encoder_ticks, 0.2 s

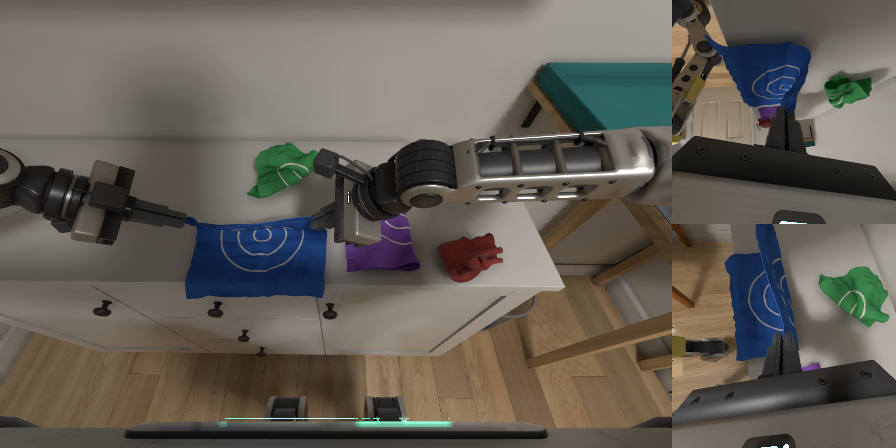R joints 77 36 -98 119 57 -42 -1, 388 29 909, 24 61 -75, 96 -2 29, 2. L joints 68 83 -91 106 133 -47 77, 392 270 909, 19 -72 -66, 96 -1 29, 2. Torso joints 423. Base. Head 0 54. Camera 113 0 1286, 58 0 -81, 0 -100 0
2922,2454,928,3400,2692,1565,2033,2,2818,2993,1015,3256,3560,1517,2922,2,423,0,0,2048,2048,2666

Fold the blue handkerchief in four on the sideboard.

2935,2458,937,3415,2705,1552,2038,0,2829,3010,1026,3276,3554,1508,2940,0,423,0,0,2048,2049,2666
